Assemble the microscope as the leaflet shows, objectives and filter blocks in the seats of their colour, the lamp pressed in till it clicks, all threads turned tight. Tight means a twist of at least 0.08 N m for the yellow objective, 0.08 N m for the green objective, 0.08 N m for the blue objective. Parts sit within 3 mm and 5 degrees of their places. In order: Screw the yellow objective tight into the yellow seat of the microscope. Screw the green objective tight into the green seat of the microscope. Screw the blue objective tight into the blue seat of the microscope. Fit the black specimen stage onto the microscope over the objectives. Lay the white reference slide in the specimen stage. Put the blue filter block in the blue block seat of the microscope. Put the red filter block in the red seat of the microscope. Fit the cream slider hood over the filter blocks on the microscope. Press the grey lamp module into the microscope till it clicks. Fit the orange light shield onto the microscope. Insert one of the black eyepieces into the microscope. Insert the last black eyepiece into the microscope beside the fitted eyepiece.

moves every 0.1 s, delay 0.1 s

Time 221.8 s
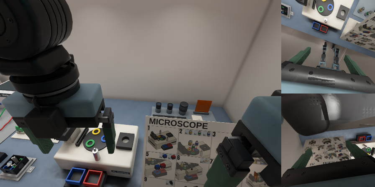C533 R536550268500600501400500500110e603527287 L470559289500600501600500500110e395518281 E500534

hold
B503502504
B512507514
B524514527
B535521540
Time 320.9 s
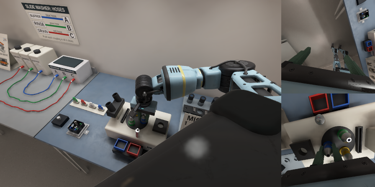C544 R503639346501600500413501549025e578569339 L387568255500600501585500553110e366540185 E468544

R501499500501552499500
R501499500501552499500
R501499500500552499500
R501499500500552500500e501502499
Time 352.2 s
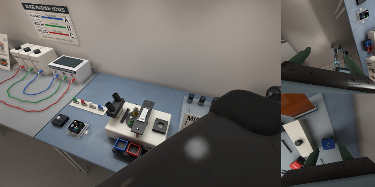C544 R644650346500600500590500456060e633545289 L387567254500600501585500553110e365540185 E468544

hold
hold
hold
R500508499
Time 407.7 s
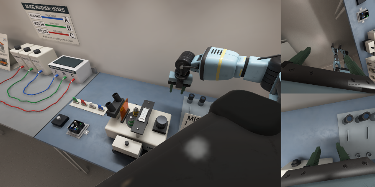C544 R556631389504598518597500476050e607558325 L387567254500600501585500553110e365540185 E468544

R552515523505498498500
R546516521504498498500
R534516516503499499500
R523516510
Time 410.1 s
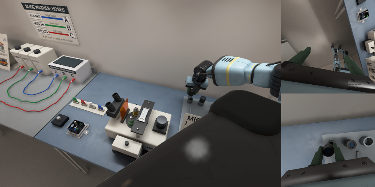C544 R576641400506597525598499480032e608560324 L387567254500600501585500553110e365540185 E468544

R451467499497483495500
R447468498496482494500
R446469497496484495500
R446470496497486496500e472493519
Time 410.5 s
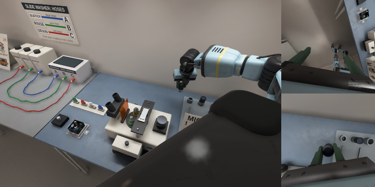C544 R554627399508597521599491505032e600558331 L387567254500600501585500553110e365540185 E468544

R445472494497486496500
R444474490497486496500
R444477487497487496500
R445480484496487496500
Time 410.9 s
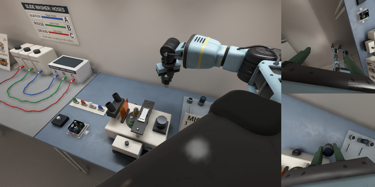C544 R530616395509598519596486526032e586556338 L387567254500600501585500553110e366540185 E468544

R445482481495486496500
R445484477495486496500
R444485475494486497500e458492510
R445488473494486497500e456492507
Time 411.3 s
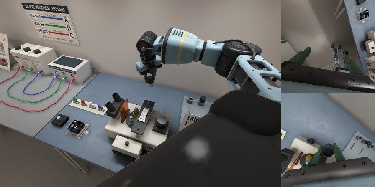C544 R506609385512598513587484546032e568553343 L387567254500600501585500553110e366540185 E468544

R446489471494486497500
R447491469494486497500
R448494468494487497500
R448493468494486497500
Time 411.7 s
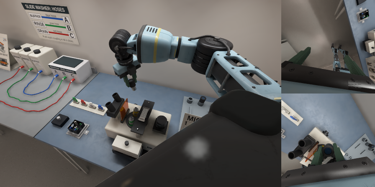C544 R483605372514599507575485565032e548552344 L387567254500600500585500553110e365540185 E468544

R448493468493485497500
R451495469493485496500
R456497471494486497500
R467501477497490498500
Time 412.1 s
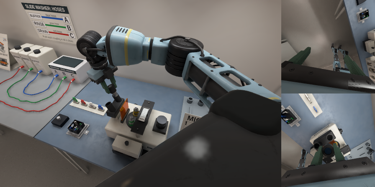C544 R462603359519598501558488581032e526551340 L387567254500600501585500553110e366540185 E468544

R478505483
R491507491
R500507497
R503506500499500500500
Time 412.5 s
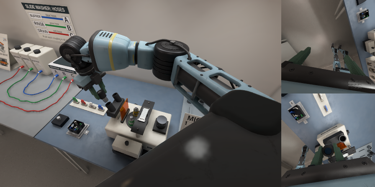C544 R456605354519598501555488583032e521552337 L387567254500600501585500553110e366540185 E468544

R502504500
hold
hold
hold
R501501499
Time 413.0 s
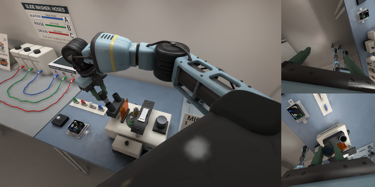C544 R457606354520598500554489583032e521553337 L387567254500600501585500553110e365540185 E468544

R501502498
R502504497
R502504498
R502505499
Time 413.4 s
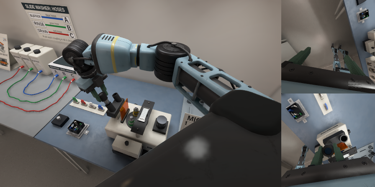C544 R457608353520598500554489583032e522553338 L387567254500600501585500553110e365540185 E468544

R502505499
R503505499
R503505499
R502505499
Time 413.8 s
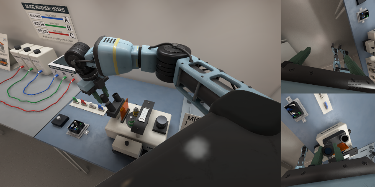C544 R458610353519598500555489583032e523555338 L387567254500600501585500553110e365540185 E468544

R502505499
R503505499
R503505499
R502505499
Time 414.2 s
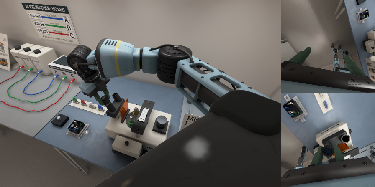C544 R459612352519598500555489583032e524556339 L387567254500600501585500553110e366540185 E468544

R502505499
R502504499
hold
hold
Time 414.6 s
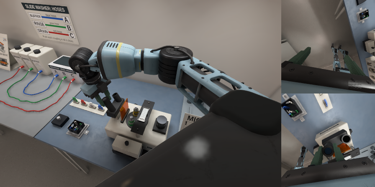C544 R460614352519598500555489583032e525557339 L387567254500600501585500553110e366540185 E468544

R501502499500500500510
hold
hold
hold
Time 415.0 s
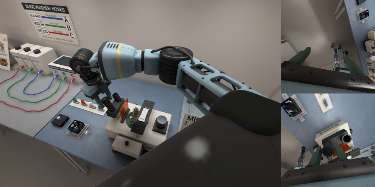C544 R460614352519598500555489583042e525557339 L387567254500600501585500553110e365540185 E468544

R499498501
R497493502
R495488502
R493484502
R495481504
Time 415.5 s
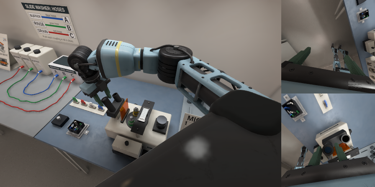C544 R459611353519598500555489583042e524556339 L387567254500600501585500553110e365540185 E468544

R506476508501499501500
R522477512501499503500
R540488516501499505500
R552501518501498506507
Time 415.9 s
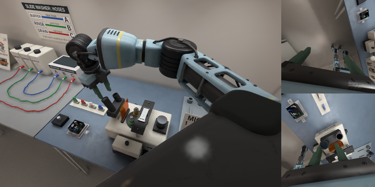C544 R464601357516599502554490584042e534551342 L387567254500600501585500553110e366540185 E468544

R556510518501498506500
R556513516501499505500
R556515515501499504500
R556516515501498504500
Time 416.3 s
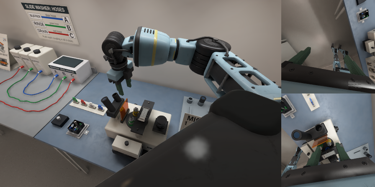C544 R485605363509600504553492585049e555553344 L387567254500600501585500553110e365540185 E468544

R556517515501499504500e557503490
R556516516501499504500
R555516516501499505500
R555516515501499505500
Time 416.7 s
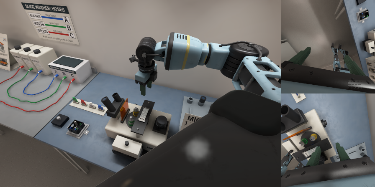C544 R513613371501600506551494586049e586556338 L387567254500600501585500553110e365540185 E468544

R556517515501498504500
R556516516501498504500
R555516516501499504500
R555516516501499504500
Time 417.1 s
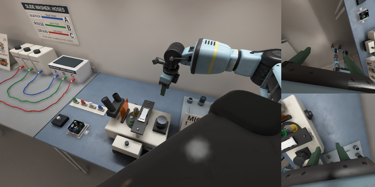C544 R534619377495600507550496587049e600556331 L387567254500600501585500553110e365540185 E468544

R556516516501499504500
R556516516502499505500
R555516516502499505500
R556517515502499504500
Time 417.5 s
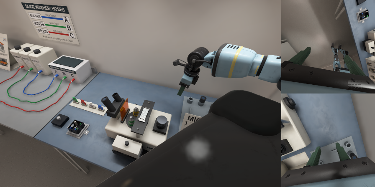C544 R558626383488599509548498587049e613555321 L387567254500600501585500553110e366540185 E468544

R555517516502499504500
R554518515501499505500
R550518514501498505500
R545518512502498503500
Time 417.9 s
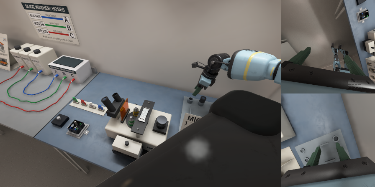C544 R582633390481598510547500588049e617555316 L387567254500600501585500553110e366540185 E468544

R533517509
R521515506501500501500
R508512503
R502509501
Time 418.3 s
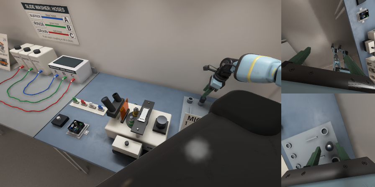C544 R597641394477597512546500589049e616558317 L387567254500600501585500553110e366540185 E468544

R500506500
R500503500
hold
hold
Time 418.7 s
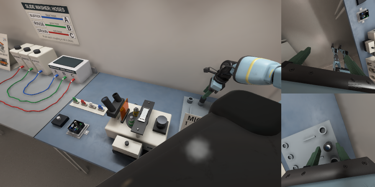C544 R597643394477597512546500589049e615559318 L387567254500600501585500553110e366540185 E468544

R499508498
R499515497
R499520497e494504506
R500520499
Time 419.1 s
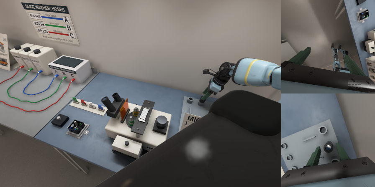C544 R597648394477597512546500589049e614560319 L387567254500600501585500553110e366540185 E468544

R500515501
R501512499499500499460
R501506500500500500460
R500502500500500500460
